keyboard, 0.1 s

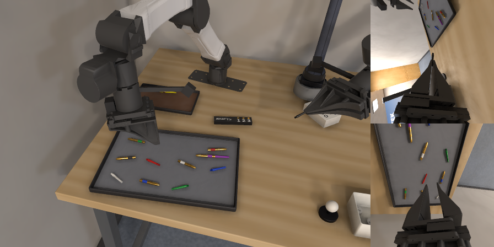R -69 495 538, 10 98 -17, 14 -19 -97, 22. L 293 461 597, -78 45 -45, 44 89 13, 3. Camera 1398, 0 64 77, 100 0 0

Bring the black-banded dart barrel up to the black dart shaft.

R> a23 f9 w8 e1 j1 L> x3
